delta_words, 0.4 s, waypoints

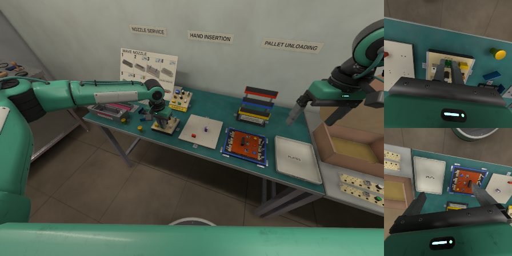R 357 292 291, 0 100 0, -100 0 1, 110. L -152 513 479, 0 100 1, -94 0 35, 16. Camera 563, 0 74 67, 100 0 0

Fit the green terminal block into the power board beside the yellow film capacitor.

R right 0 tipaway 0 L down 11 tipaway 0 close 5
